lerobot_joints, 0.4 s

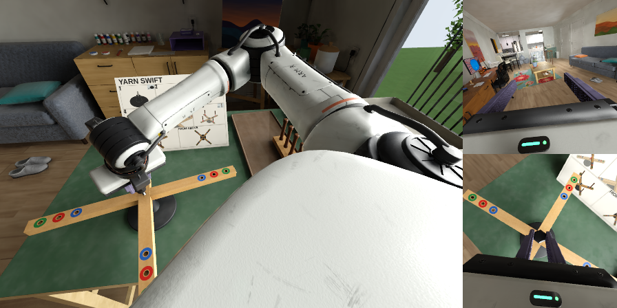R joints 100 40 -107 120 -118 78 97, 496 -167 134, 48 -9 -88, -19 -98 -1, 30. L joints -42 19 134 102 -67 89 -40, 2 657 388, 90 42 -7, 42 -91 0, 128. Torso joints 345. Base. Head -55 44. Camera 117 -67 538, 41 -59 -69, -82 -57 0
{"right_j1.pos": 100.3, "right_j2.pos": 40.2, "right_j3.pos": -107.4, "right_j4.pos": 120.2, "right_j5.pos": -118.2, "right_j6.pos": 78.1, "right_j7.pos": 96.5, "right_grip.pos": 23, "left_j1.pos": -42.5, "left_j2.pos": 19.4, "left_j3.pos": 133.6, "left_j4.pos": 101.7, "left_j5.pos": -67.0, "left_j6.pos": 89.4, "left_j7.pos": -39.5, "left_grip.pos": 100, "t1.pos": 345.4, "forward.pos": 0.0, "left.pos": 0.0, "turn_left.pos": 0.0, "pan.pos": -55.0, "tilt.pos": 44.0}

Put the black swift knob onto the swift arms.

{"right_j1.pos": 98.3, "right_j2.pos": 39.9, "right_j3.pos": -108.4, "right_j4.pos": 119.7, "right_j5.pos": -120.7, "right_j6.pos": 77.1, "right_j7.pos": 97.5, "right_grip.pos": 0, "left_j1.pos": -42.4, "left_j2.pos": 19.4, "left_j3.pos": 133.5, "left_j4.pos": 101.8, "left_j5.pos": -67.1, "left_j6.pos": 89.4, "left_j7.pos": -39.5, "left_grip.pos": 100, "t1.pos": 345.4, "forward.pos": 0.0, "left.pos": 0.0, "turn_left.pos": 0.0, "pan.pos": -54.9, "tilt.pos": 44.0}
